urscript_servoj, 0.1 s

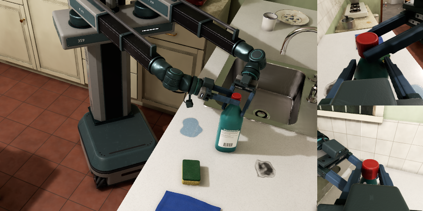R joints -13 171 184 73 -47 -78, 909 195 1161, 51 84 -21, 85 -52 0, 34. L joints 15 172 176 63 -69 -79, 909 193 1111, 56 -71 -42, -78 -62 1, 62. Torso joints 723. Camera 1739 -471 1971, -70 31 -64, 37 93 4
servoj([-0.2214, 0.171, 0.184, 1.2802, -0.8256, -1.3673]) # right
rq_move(147) # right
servoj([0.2587, 0.172, 0.176, 1.1019, -1.1993, -1.3814]) # left
rq_move(58) # left
set_torso([0.723])

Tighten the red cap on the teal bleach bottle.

servoj([-0.2386, 0.164, 0.177, 1.2546, -0.7241, -1.3312]) # right
rq_move(177) # right
servoj([0.2568, 0.171, 0.175, 1.0869, -1.1873, -1.3745]) # left
rq_move(86) # left
